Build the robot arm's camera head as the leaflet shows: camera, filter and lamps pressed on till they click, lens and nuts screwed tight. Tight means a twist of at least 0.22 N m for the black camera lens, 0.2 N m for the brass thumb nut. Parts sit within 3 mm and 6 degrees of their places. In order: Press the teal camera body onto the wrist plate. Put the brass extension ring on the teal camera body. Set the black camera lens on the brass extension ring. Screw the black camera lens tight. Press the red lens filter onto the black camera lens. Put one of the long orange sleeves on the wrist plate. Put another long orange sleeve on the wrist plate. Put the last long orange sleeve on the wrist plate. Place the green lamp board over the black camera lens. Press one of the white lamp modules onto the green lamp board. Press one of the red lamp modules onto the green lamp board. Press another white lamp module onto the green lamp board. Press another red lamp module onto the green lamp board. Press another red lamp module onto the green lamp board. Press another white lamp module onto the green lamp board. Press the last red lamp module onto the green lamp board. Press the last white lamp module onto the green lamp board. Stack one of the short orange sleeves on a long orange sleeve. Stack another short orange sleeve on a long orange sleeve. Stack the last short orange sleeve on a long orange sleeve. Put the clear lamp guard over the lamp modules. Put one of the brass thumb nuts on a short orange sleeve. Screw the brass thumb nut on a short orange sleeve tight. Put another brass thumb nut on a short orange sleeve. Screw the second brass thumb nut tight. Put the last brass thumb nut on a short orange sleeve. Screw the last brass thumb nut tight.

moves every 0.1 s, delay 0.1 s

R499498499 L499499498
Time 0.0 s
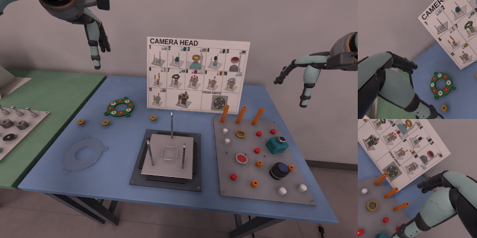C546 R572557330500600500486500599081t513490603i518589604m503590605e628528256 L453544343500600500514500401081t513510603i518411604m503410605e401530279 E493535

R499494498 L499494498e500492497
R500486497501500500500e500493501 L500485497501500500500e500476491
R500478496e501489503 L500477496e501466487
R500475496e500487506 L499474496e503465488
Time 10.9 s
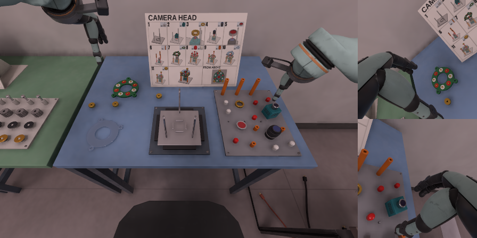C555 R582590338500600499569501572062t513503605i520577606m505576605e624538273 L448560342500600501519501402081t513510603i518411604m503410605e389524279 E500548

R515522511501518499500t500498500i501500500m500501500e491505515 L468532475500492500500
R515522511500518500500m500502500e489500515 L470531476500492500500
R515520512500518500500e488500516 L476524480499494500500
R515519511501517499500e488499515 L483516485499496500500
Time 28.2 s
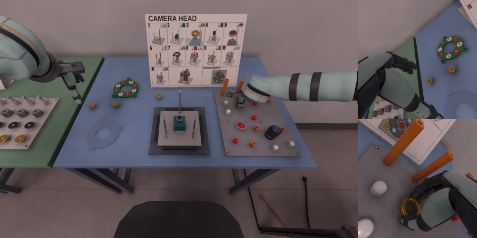C555 R567627359500600500533500594032t513516604i520560605m505561605e608546293 L429579328500600500535500406081t513510603i518411604m503410605e376529262 E500548

hold
Ri499496499m500495499
R500497499
R500489499
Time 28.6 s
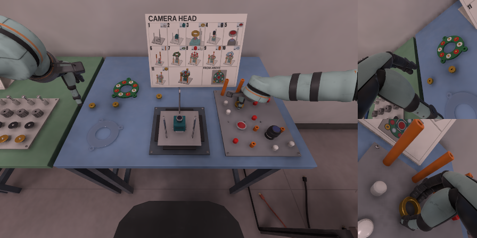C555 R567627359500600501533500594032t513515605i520559606m505560605e608546293 L429579328500600500535500406081t513510603i518411604m503410605e376529262 E500548

R498481498
R484478492
R469479485
R458483480
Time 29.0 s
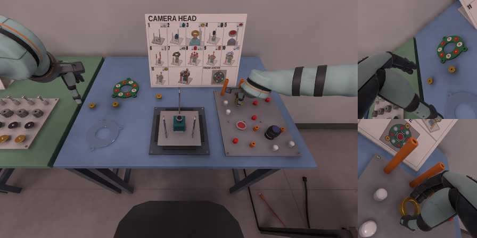C555 R562620357500600501533499594032t513515605i520559605m505560605e607542292 L429579328500600500535500406081t513510603i518411604m503410605e376529262 E500548

R453486478t501510498m500495498
R452487478t501511498i500496499
R452487477500501500500
R452487477
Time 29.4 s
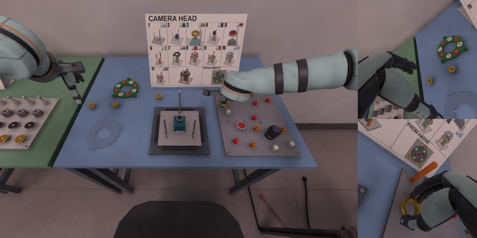C555 R542614347500600501533499594032t513516604i520559605m505560605e599538298 L429579328500600500535500406081t513510603i518411604m503410605e376529262 E500548

R452487477t500511498
R452488477
R452488477
R452487478
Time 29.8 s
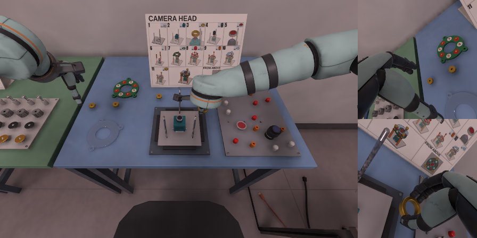C555 R520609337500600501534499594032t513516604i521560605m505560605e582534305 L429579328500600500535500406081t513510603i518411604m503410605e376529262 E500548

R455488479
R465496482
R478503488e472497501
R490503494e485497500
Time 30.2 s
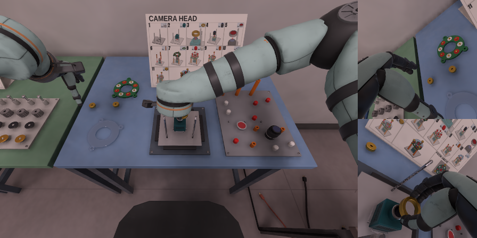C555 R503607329500600501534499594032t513516604i521560605m505560605e564532308 L429579328500600500535500406081t513510603i518411604m503410605e377529262 E500548

hold
hold
hold
R502501499
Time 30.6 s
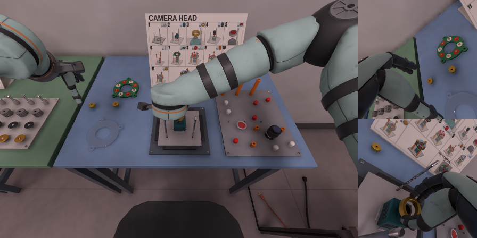C555 R501607328500600501534499594032t513516604i521560605m505560605e560531307 L429579328500600500535500406081t513510603i518411604m503410605e377529262 E500548

R502503500
R502504500
R501504500
R501504499
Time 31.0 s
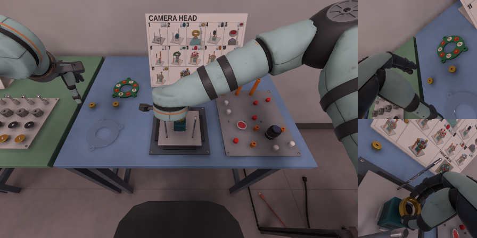C555 R502609329500600501534499594032t513516604i521560605m505560605e560532308 L429579328500600500535500406081t513510603i518411604m503410605e377529262 E500548

R501504498
R501503499
hold
hold
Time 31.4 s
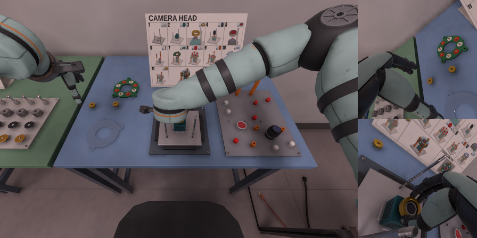C555 R501611329500600501534499594032t513516604i521559605m505560605e560533308 L429579328500600500535500406081t513510603i518411604m503410605e377529262 E500548

R502498499501500500500
hold
hold
R501501499
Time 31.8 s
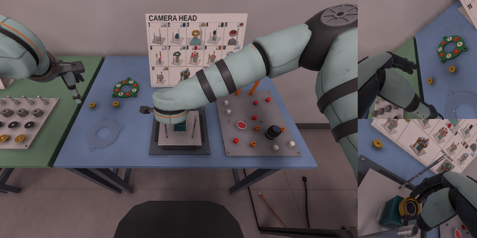C555 R502611329500600502534498594032t513516604i521559605m505560605e560533308 L429579328500600500535500406081t513510603i518411604m503410605e377529262 E500548

R501503499
R501503499
R501502499e497500500
R501501499e498499500
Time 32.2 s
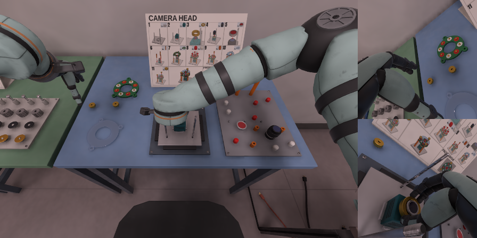C555 R501613329500600501534499594032t513516604i521559605m505560605e559534308 L429579328500600500535500406081t513510603i518411604m503410605e377529262 E500548

Rt501508499m500496499e498500500
Rt500503500i500499500m500498500
Rt500499500i500501500m500501500
Rt500499500i500502500
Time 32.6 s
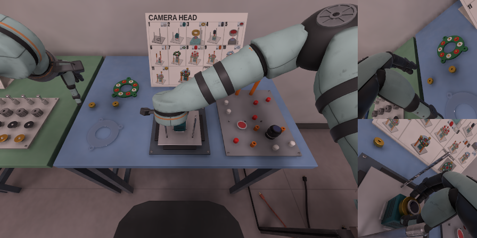C555 R502613328500600502534498594033t513515605i521560605m505561605e559533308 L429579328500600500535500406081t513510603i518411604m503410605e377529262 E500548

Rt500498500i500502500m500502500
Rt500498500i500503500m500503500
Rt500495500i500507500m500506500
Ri500507500m500506500
Rt500497500i499505500
Rt500499500
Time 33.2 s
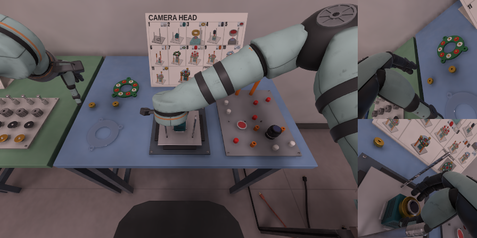C555 R501613328500600502534498594044t513510605i521567605m505567605e559533308 L429579328500600500535500406081t513510603i518411604m503410605e377529262 E500548

hold
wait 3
R502486500
R506475501
R522481507499501500500
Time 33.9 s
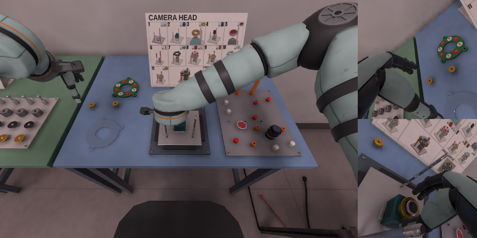C555 R502611329500600502534498594047t513509605i520569605m505569605e559532308 L429579328500600500535500406081t513510603i518411604m503410605e377529262 E500548

R540492514499503500500t500498500i500503500m500503500
R551500517499503500500t500496500i500505500m500505500
R554504515499503500500
R554505508500503500500
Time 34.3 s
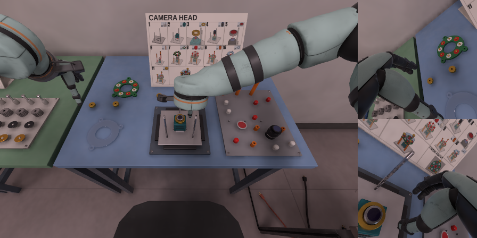C555 R516606334500600500537500593051t513508605i520571605m505571605e574528305 L429579328500600500535500406081t513510603i518411604m503410605e377529262 E500548

R554504501500503499500e543503485
R554502493500503499500e544502481
R553501488500503500500
R553502486500503500500
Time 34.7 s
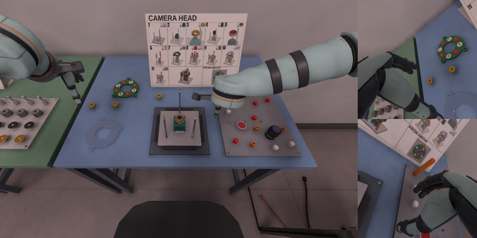C555 R540609336500600500541500591055t513506605i520573605m505573605e594528298 L429579328500600500535500406081t513510603i518411604m503410605e376529262 E500548

R554502485500503499500
R553502484500503499500
R552501484499503500500
R553501485499503500500
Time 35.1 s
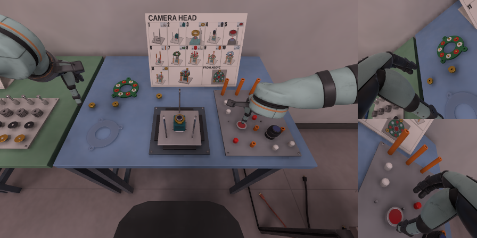C555 R563610330500600500544500590055t513506605i520573605m505573605e612528284 L429579328500600500535500406081t513510603i518411604m503410605e376529262 E500548

R551501485500503499500
R542501487500503499500
R531500490
R516499495500501500500
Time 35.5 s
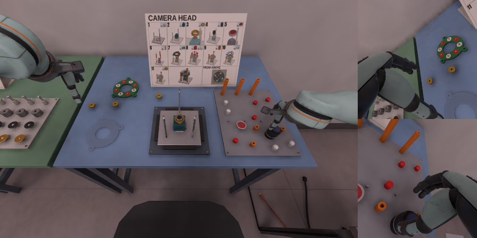C555 R585611324500600500548500588055t513506605i520573605m505573605e625529266 L429579328500600500535500406081t513510603i518411604m503410605e376529262 E500548

hold
hold
hold
hold
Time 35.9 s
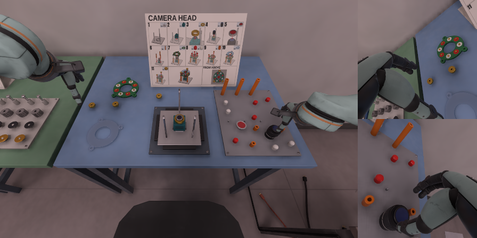C555 R589611323500600500549500587055t513506605i520573605m505573605e627529262 L429579328500600500535500406081t513510603i518411604m503410605e376529262 E500548

hold
hold
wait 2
R499500498500504500500
R498502496500508500500
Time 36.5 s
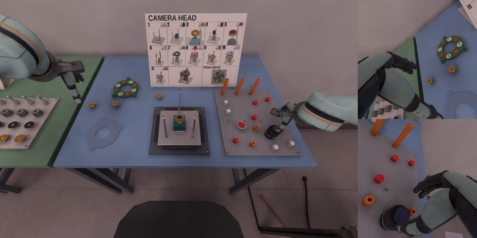C555 R589611323500600500549500587055t513506605i520573605m505573605e627529262 L429579328500600500535500406081t513510603i518411604m503410605e376529262 E500548

R497503495501511500500
R497505495501513499500
R498511495500510499500
R499515497500505500500
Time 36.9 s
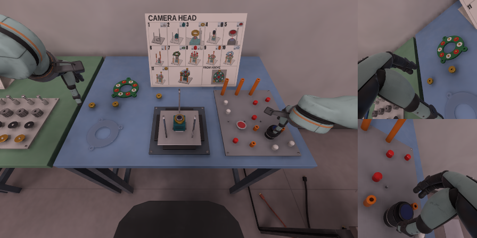C555 R588614321500600500562500578055t513506605i520574605m505573605e625530267 L429579328500600500535500406081t513510603i518411604m503410605e376529262 E500548

R500516498e496505511
R500513499e491499514
R500507499e493497510
hold
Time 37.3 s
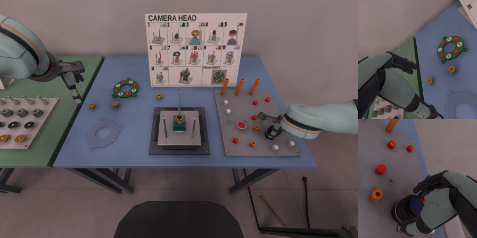C555 R588621321500600500566500575055t513506605i520574605m505573605e623531272 L429579328500600500535500406081t513510603i518411604m503410605e376529262 E500548

hold
Rt500503500i500498500m500497500
Rt500505500i500495500m500495500
Rt500505500m500495500
Rt500505500i500495500m500495500
